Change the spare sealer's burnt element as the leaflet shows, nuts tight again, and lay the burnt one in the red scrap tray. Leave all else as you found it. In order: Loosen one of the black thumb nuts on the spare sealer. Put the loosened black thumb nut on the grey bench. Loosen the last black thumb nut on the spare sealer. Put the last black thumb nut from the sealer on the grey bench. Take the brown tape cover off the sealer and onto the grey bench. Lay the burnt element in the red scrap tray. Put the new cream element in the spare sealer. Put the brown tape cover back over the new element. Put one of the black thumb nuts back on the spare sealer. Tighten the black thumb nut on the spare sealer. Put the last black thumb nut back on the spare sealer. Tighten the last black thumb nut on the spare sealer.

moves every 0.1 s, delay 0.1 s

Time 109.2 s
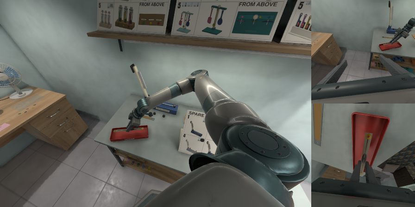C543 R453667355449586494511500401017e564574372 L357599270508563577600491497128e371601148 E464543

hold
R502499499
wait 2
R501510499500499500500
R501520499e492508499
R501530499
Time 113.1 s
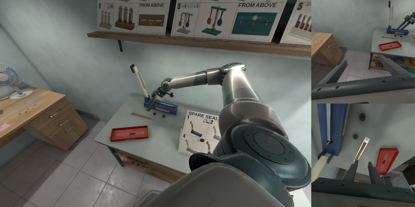C543 R490651394449586502496499400040e598561363 L357600270508563577600491497128e371601148 E464543

R562499535500505500500e529498484
R565499529500504500500
R567499522500504500500
R569499514500505500500
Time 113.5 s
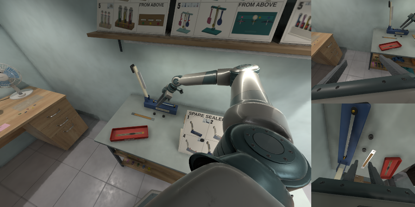C543 R511651408449586505490500400040e608561358 L357600270508563577600491497128e371601148 E464543

R571499506500505500500
R571499498500505499500
R571499491501505499500
R569499485501505499500
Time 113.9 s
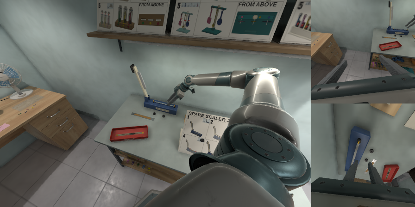C543 R534651410449586507485500401040e620560349 L357600270508563577600491497128e370601148 E464543

R568499479500505500500
R566499475500504500500
R565499471500504500500
R564499469500504500500
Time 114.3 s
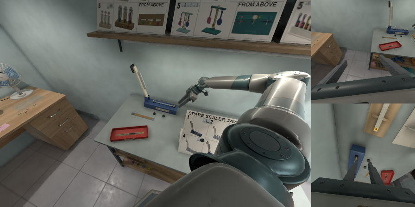C543 R553651405450586510480500402040e633558336 L357600270508563577600491497128e370601148 E464543

R564499468499505500500e532492452 Le500500501
R564499468499505500500e529494451
R563500468500504500500
R562503468500504500500
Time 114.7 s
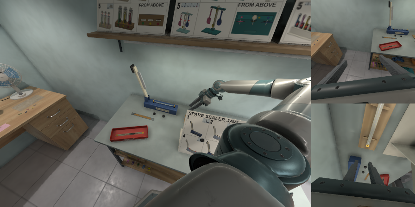C543 R576651394451586513474500403040e644555320 L357600270508563577600491497128e370601148 E464543

R558514470500504500500
R551527474500505500500
R536541482500504500500
R521548489500504500500
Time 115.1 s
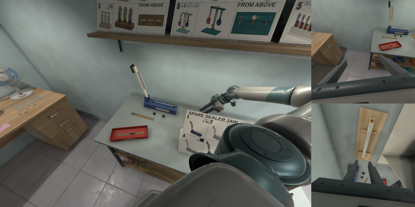C543 R594656386451586516470500405040e651554307 L357600271508563577600491497128e370601149 E464543

R509541496
R504529498500502499500
hold
R501505498
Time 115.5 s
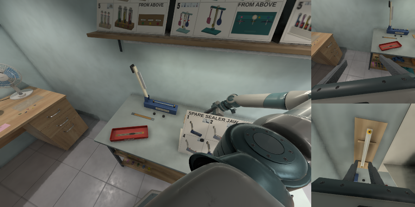C543 R598669384452586517467500406040e650557309 L357600271508563577600491497128e370601148 E464543

hold
hold
hold
hold
hold
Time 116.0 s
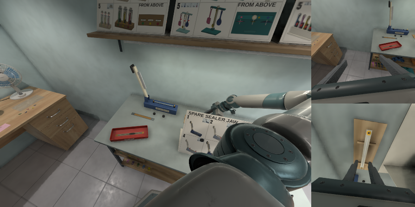C543 R598670384452586517467500406040e649557310 L357600271508563577600491497128e370601149 E464543

hold
R499499499
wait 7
R499506499
R498514499500501500500
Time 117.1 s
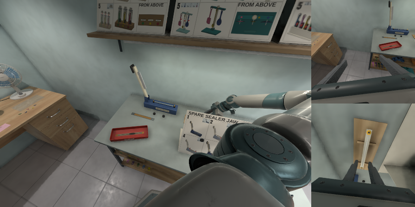C543 R598670384452586517467500406040e649557310 L357600271508563577600491497128e370601149 E464543

R497521499
R498522499
R499519500
R500515499
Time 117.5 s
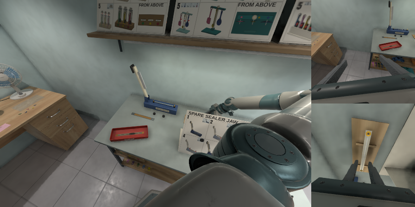C543 R597675384452586517466500406040e648559313 L357600271508563577600491497128e370601149 E464543

R500509499
hold
hold
hold
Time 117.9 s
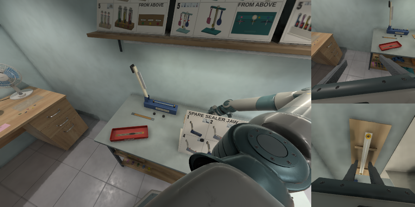C543 R597680384452586517466500406040e647560315 L357600270508563577600491497128e370601149 E464543

hold
R500499499500500500460
hold
hold
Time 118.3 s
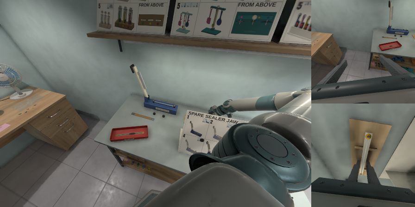C543 R597680384452586517466500406017e647560316 L357600270508563577600491497128e370601149 E464543

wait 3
R500490499
R500480499
R500463499
R498449500
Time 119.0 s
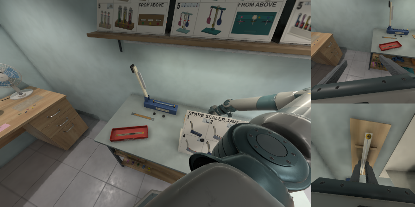C543 R597678384452586518466500406017e647560314 L357600270508563577600491497128e370601149 E464543

R489442505
R477443511e505488489
R461458520e496495509
R450475527
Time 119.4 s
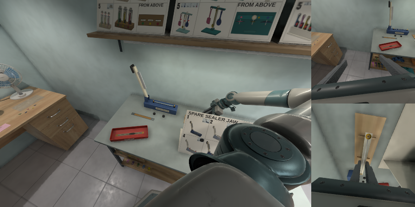C543 R594661385453586518466500406017e650554308 L357600271508563577600491497128e370601149 E464543

R442489531
R439496533
R438498532
R438499532
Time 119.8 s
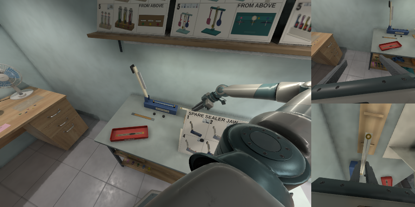C543 R577656394452586517466500406017e645555318 L357600271508563577600491497128e370602149 E464543

R438499532
R438499532
R437499533
R438499533
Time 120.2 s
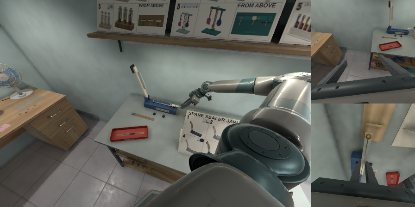C543 R557656405452586517466500406017e635558334 L357600270508563577600491497128e370602148 E464543

R437499532
R438499532
R440499531e452507540
R443499530501500501500
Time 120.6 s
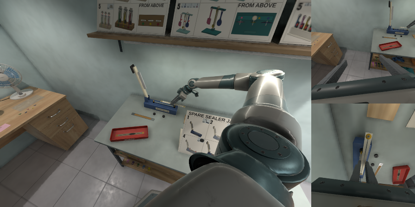C543 R537656416452586517466499406017e622562348 L357600270508563577600491497128e371602148 E464543

R454498525
R467498517
R482498509
hold
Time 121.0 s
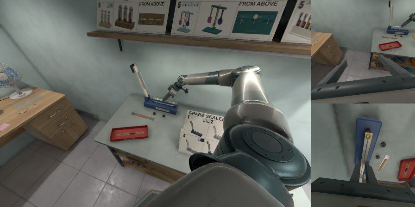C543 R521655424452586517466500406017e609562357 L357599270508563577600491497128e371601148 E464543

hold
hold
hold
hold
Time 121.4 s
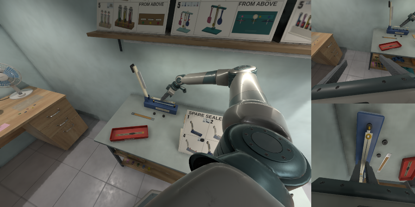C543 R519655425452586517466500406017e607562358 L357599270508563577600491497128e370601148 E464543

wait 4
R505503497500500499500
R509507496
R510511495
R508512496500500499500
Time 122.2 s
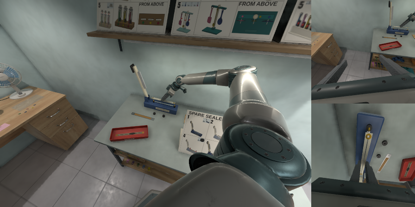C543 R520656425452586517466500406017e607563358 L357599270508563577600491497128e370601148 E464543

hold
hold
R500501499
hold
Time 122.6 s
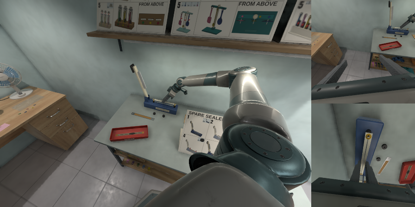C543 R522659424453587517466500406017e607564358 L357599270508563577600491497128e370601148 E464543

hold
hold
R501501499
R501503499500500501500
R500506499
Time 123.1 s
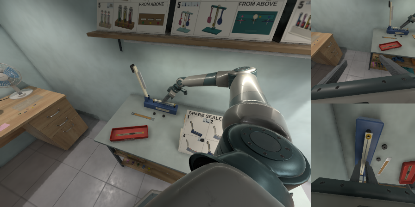C543 R522660424453587517466500406017e607564358 L357599270508563577600491497128e370601148 E464543

R500508499
R500511499
R501511499
R501508499
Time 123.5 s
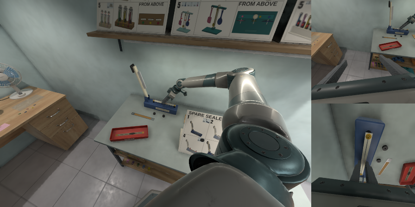C543 R522662424452586517466500406017e607565358 L357599270508563577600491497128e370601148 E464543

hold
hold
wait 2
R500500499500500500527
hold
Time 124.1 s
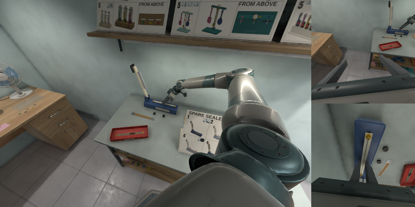C543 R522664424452586517466500406017e606566358 L357599270508563577600491497128e370601148 E464543

hold
hold
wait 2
R501487499
R498476498
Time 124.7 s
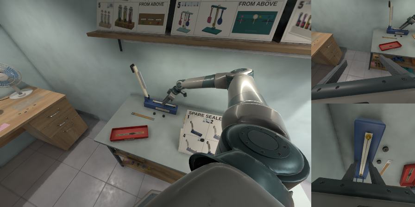C543 R522664424452586517466500406044e606566358 L357599270508563577600491497128e370601148 E464543

R486468492
R471469485e495487504
R455478477500500501500e486490509
R445487473e478493513
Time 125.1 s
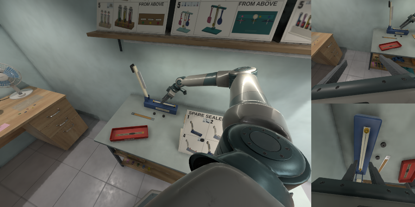C543 R518657422452586517466500406044e607563358 L357599270508563577600491497128e370601148 E464543

R440495471e473498515
R438498470500499501500e467501517
R438499470e465502517
R439500469e462502517
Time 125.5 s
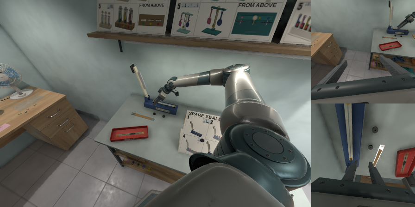C543 R500655414452586517466500406044e600562362 L357600270508563577600491497128e371602148 E464543

R441507470501500501500e458506517
R445516472
R458532478
R472543485500500501500
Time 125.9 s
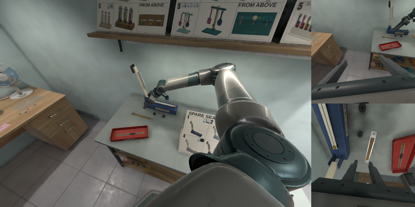C543 R481657405451585518466500406044e587564368 L357600270508563577600491497128e371601148 E464543

R486543492
R495535497500500502500
R499520499
hold
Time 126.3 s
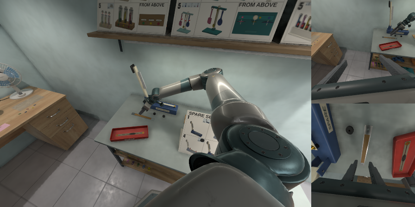C543 R474670401451585517466500406044e579571369 L357600270508563577600491497128e371601148 E464543

R501502499
hold
hold
hold
hold
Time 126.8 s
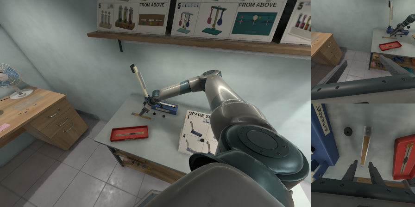C543 R474672401450585518466500406044e579573369 L357600270508563577600491497128e371601148 E464543

R502499499
hold
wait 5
R501507500
R500515500
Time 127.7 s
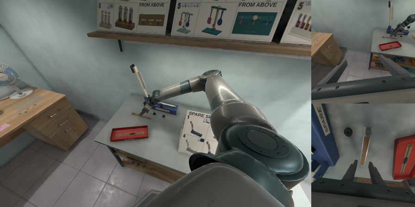C543 R474672401450585518466500406044e579573369 L357600270508563577600491497128e371601148 E464543

R500523500e488510501
R500524500501499499500
R500521500
R501516499
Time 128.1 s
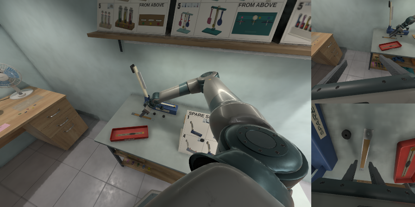C543 R474678401450585518467500406044e577576369 L357600270508563577600491497128e371601148 E464543

R501510499500500500500
hold
hold
hold
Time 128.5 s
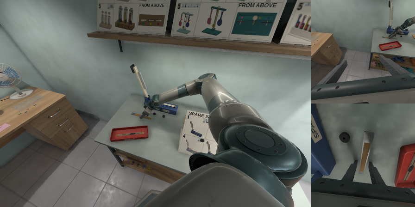C543 R474683401450585518467500406044e575578369 L357600270508563577600491497128e371602148 E464543

hold
R501501499500500500460
R501501499500500500460
R501501499500500500464
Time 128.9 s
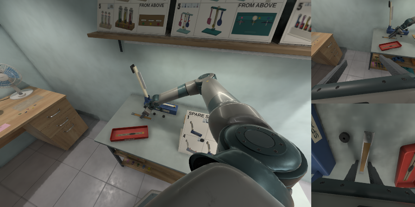C543 R474683401450585517467500406025e575578369 L357600270508563577600491497128e371602148 E464543

R500501500
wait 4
R501492499
R501482499
R500463500
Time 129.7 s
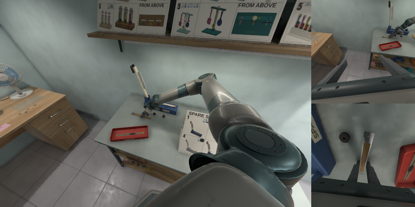C543 R474683401450585517467500406025e575578369 L357600270508563577600491497128e371602148 E464543

R501448500
R507438502
R515438506500500500500e523468498
R531451514e530472494
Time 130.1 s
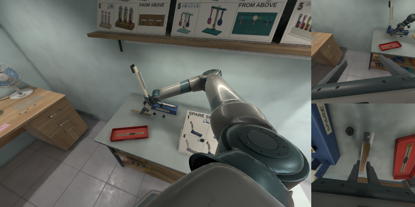C543 R474669402450585518467501406025e580571369 L357600270508563577600491497128e371602148 E464543

R544467521e535479490
R555482527e539488486
R560491530e537494485
R562496532500501501500e535498484
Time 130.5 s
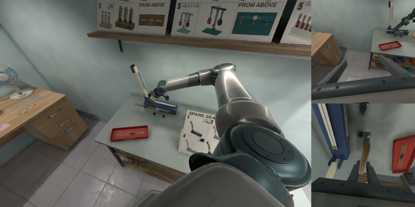C543 R483656406450585518467500406025e591563366 L357600270508563577600491497128e371601148 E464543

R562498531e531499485
R561499531
R558499529
R548499524
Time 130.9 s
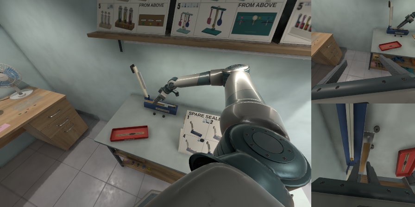C543 R505655418450585518466500406025e602563361 L357600270508563577600491497128e371602148 E464543

R536499518501501499500
R521499510
hold
hold
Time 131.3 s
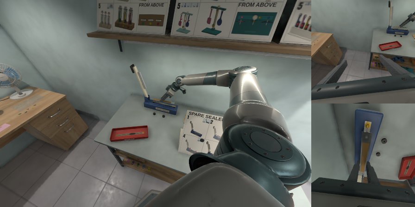C543 R518655425450585519466500406025e607563358 L357600270508563577600491497128e370601148 E464543

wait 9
R500499499
hold
hold
R505502498500501501500
R510505496499502501500
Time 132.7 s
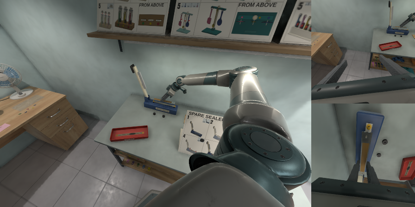C543 R519655425451585519465501406025e608563358 L357600270508563577600491497128e371601148 E464543

R511509496499503501500
R509510496
hold
R503504499
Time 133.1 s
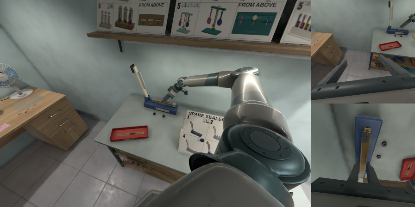C543 R521658424450585519463499407025e609564357 L357600270508563577600491497128e371601148 E464543

hold
hold
hold
R500500498
R500502498501501499500
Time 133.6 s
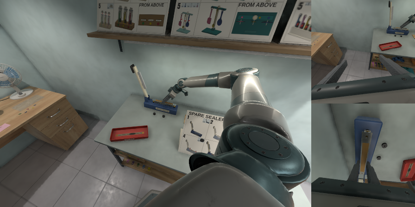C543 R522659424450585519463499407025e609564356 L357600270508563577600491497128e371601148 E464543

R500505498
R500508499
R500510499
R501511499
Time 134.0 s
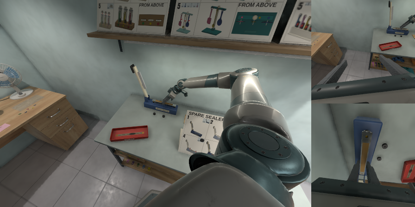C543 R522661424451585521462501407025e609565357 L357600270508563577600491497128e371601148 E464543

hold
hold
R500500499
hold
hold
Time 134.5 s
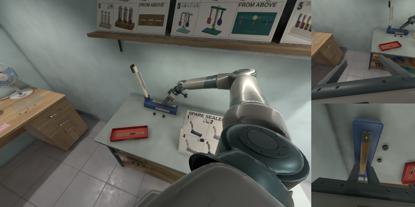C543 R522663424451585520462501407025e608566357 L357600270508563577600491497128e371601148 E464543

R500499499500500500519
hold
hold
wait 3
R501488499
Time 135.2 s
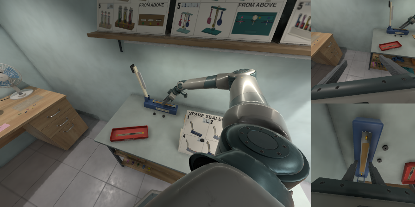C543 R522664424451585520462500407044e608566357 L357600270508563577600491497128e371601148 E464543

R499477497499498499500
R489470489498489493500e490486508
R476473478496479486500
R463483469496471481500
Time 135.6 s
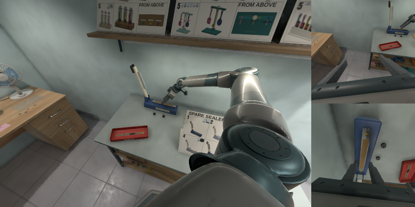C543 R520658423453587517467501405044e609564357 L357600270508563577600491497128e370602148 E464543

R456496464496467478500
R456511464498466477500
R461524467500466476500e427499529
R473538476502467477500
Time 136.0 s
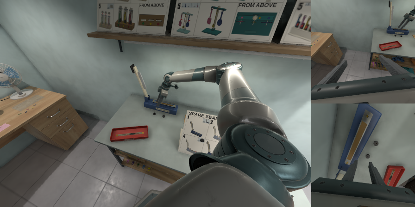C543 R507657412472596500503501400044e594561365 L357600270508563577600491497128e371601148 E464543

R485547485504468478500
R496545492504474482500
R500536496504480487500
R502521499503488493500
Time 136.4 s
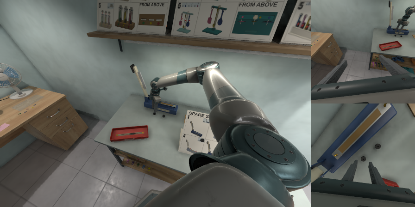C543 R502671407496600498536500407044e573564371 L357600270508563577600491497128e371601148 E464543

hold
hold
hold
hold
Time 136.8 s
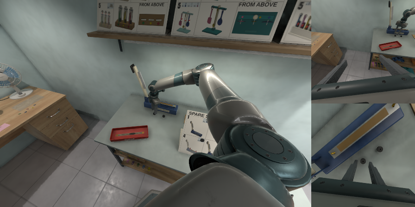C543 R502675407500600500543500410044e569566372 L357600270508563577600491497128e371601148 E464543

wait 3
R501508500
R501517500501500500500
R501522500
R501519500
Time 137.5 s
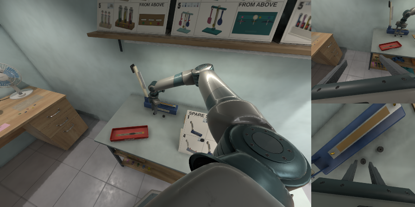C543 R502676407500600500543500410044e568567372 L357600270508563577600491497128e371601148 E464543

R501512499
hold
hold
hold
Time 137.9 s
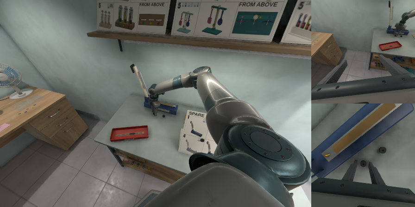C543 R502682407500600500543500410044e567570372 L357600270508563577600491497128e371601148 E464543

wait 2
R501499500500500500460
R501499500500500500460
R501499499500500500460
R500499499500500500490
